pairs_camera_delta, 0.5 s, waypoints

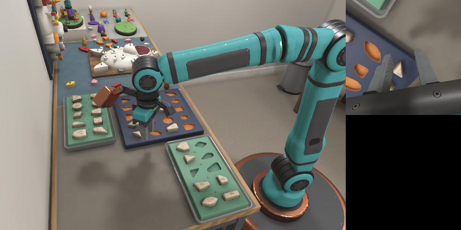R -85 58 858, -6 77 64, -36 58 -73, 34. Base. Camera 673, 6 -77 -64

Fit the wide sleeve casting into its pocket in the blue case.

position x=+155 y=+116 z=-122 rotation rx=+1.7 ry=-21.6 rz=-17.8 | base forward=+0 left=+0 turn_left=+0.0
